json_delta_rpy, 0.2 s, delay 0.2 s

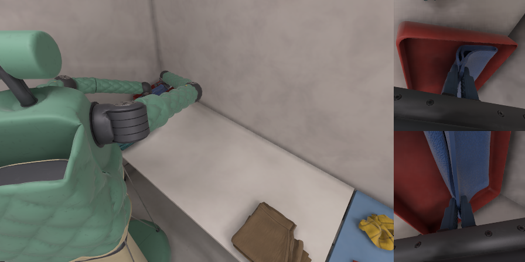R 1066 -372 54, 54 5 -84, 67 58 47, 8. L 936 -220 54, 54 5 -84, 64 63 44, 8. Base. Camera -469 -400 1124, 68 -10 -73, -15 -99 0

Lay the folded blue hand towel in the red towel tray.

{"right": {"position": {"x": -1.1, "y": -0.4, "z": -6.7}, "rotation": {"roll": 0.4, "pitch": -0.2, "yaw": 0.0}}, "left": {"position": {"x": -0.7, "y": -1.5, "z": -6.2}}}
